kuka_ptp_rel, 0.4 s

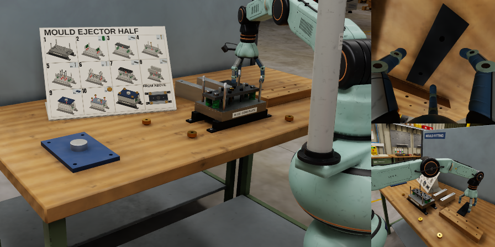R joints 25 66 36 1 74 60, 631 -298 946, -1 0 -100, 8 -100 0, 117, tips 0 -67 146, 58 33 147, -57 33 147. Torso joints 318. Base. Camera -540 973 1380, 72 -60 -35, -63 -78 4

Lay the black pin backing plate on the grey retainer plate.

PTP_REL {A1 -0.29, A2 0.55, A3 3.37, A4 0.29, A5 -5.29, A6 -0.38}
GRIP(117.3)
